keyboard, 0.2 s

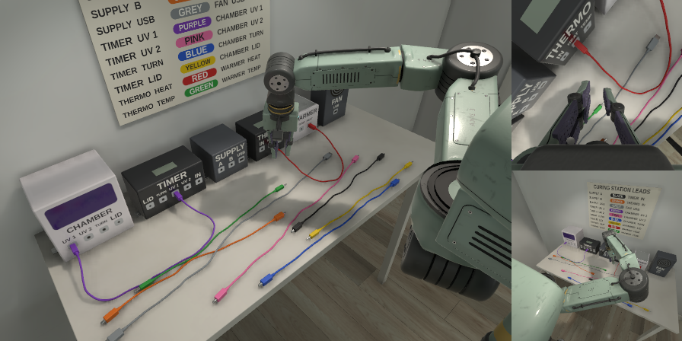R 53 552 767, 3 98 21, 99 0 -17, 22. Base. Camera 647, -2 63 77, 100 3 0

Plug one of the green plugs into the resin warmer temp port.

> f2 s15 e12
